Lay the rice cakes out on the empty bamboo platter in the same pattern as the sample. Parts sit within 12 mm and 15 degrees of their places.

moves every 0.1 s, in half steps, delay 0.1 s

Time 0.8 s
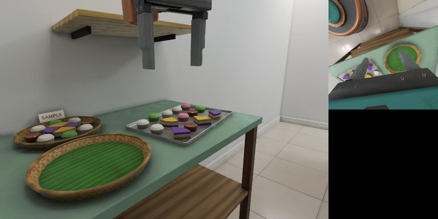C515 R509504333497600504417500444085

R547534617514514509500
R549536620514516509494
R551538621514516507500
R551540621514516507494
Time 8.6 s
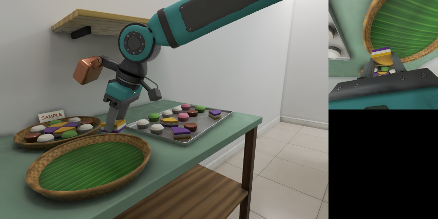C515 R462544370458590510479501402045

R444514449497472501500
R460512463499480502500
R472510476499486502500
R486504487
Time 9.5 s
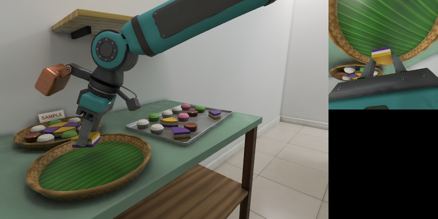C515 R451547361457590501496500400045

R504514500
R504528500
R504536500
R503536499
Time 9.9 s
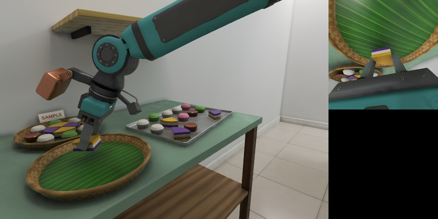C515 R452551361457590501497500400045

R503530499
R503520499
R503512499
R503504499
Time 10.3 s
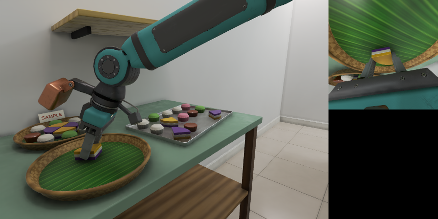C515 R452556361457590501497500400045

R503500499500500500513
hold
hold
hold
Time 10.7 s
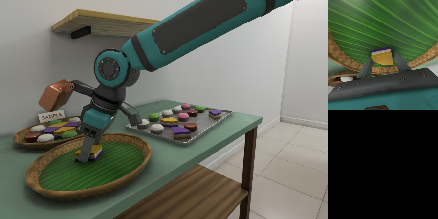C515 R452557361457590501497500400058

hold
R506488501
R512478499
R520460500
R530450501
R550446510500498500500
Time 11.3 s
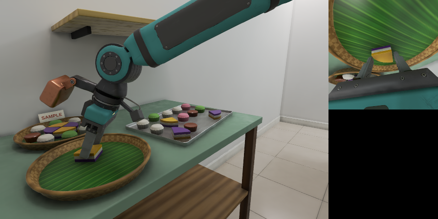C515 R453553361457590501497500400058

R571450522500496500509
R596460536500494500500
R610470547500492500500
R618480554500492500500
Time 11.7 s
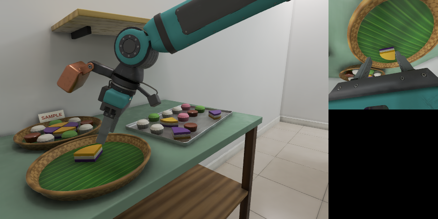C515 R465546365457590500499500400067

R621486557500492500500
R623492558501492498500
R623494558501492498500
R623498558501492498500
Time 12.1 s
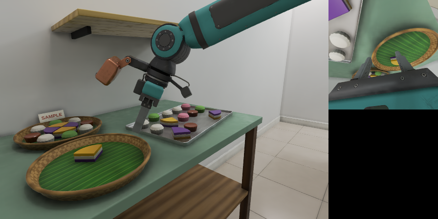C515 R488544376457590498505500400067

R621500557501492498500
R613504555501494498500
R604506551501494498500
R588508544
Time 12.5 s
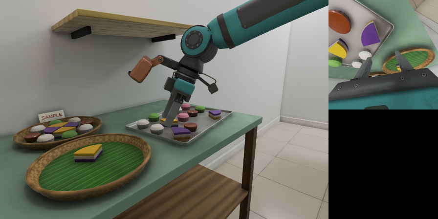C515 R507544385457590496509500400067

R572510536500496500500
R552510525500496500500
R536508517
R520504509
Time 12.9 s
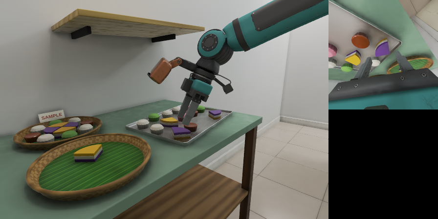C515 R517546390457590495511500401067

hold
hold
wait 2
R498506499
R492516498
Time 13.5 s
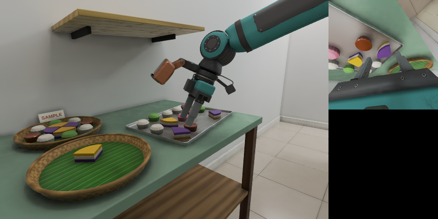C515 R518547391457590495512500401067

R486532498
R482540496
R482542496
R484536497
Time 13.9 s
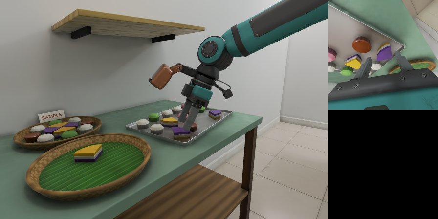C515 R516551391457590495512500401067

R490526498
R494514499
hold
hold
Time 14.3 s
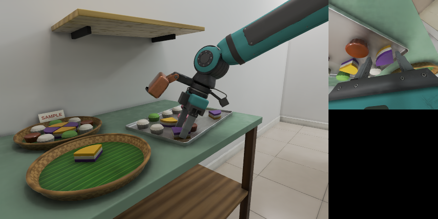C515 R513557390457590495512500401067

hold
R501498498500500500480
hold
hold
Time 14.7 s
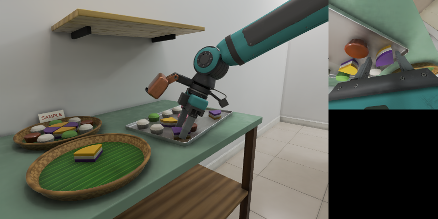C515 R513557390457590495512500401057

hold
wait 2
R503490499
R503478499
R501460498500500500497
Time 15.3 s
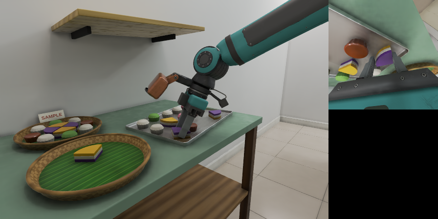C515 R513556390458590495512500401047

R495448496500500500496
R474446481500502500508
R447452466502504501500
R420464449500506500508
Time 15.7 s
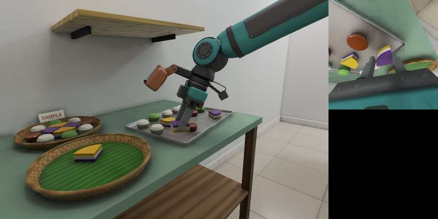C515 R512550389458590495511500401046

R405474440500508500500
R396484434500510500500
R393490432499510502500
R394494430499510502500
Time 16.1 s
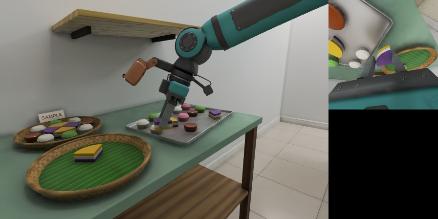C515 R497545380458591497507500400045

R395498431499510502500
R400500435499510502500
R408502441499508502500
R424504451499506502500
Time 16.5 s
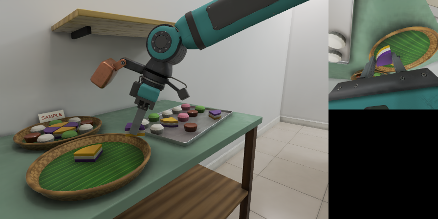C515 R479545369458591500501500400044

R440508458499506502500
R456506471
R470506479
R485502489
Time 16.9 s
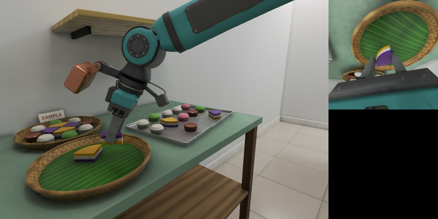C515 R467547362458591501497500400044

hold
R501498498
hold
hold
R503506499
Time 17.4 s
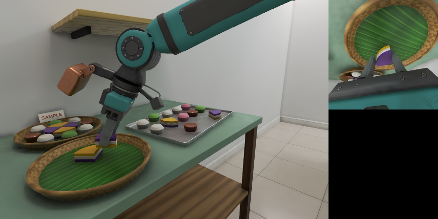C515 R465547360457590501497500400044

R504514500502502501500
R504526502
R502534501
R502534501500500500500
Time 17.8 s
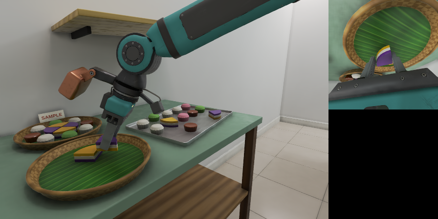C515 R465551361457590502496500400044

R503530499
R503520499
R503512499
hold
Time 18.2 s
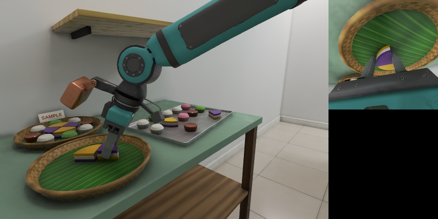C515 R465556361457590502496500400044

R503502499500500500513
hold
hold
hold
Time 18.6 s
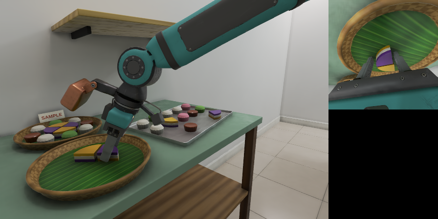C515 R465557360457590502496500400057

R504496500
R506488501
R511476501
R518460500
R528448502
R546442515500504500500
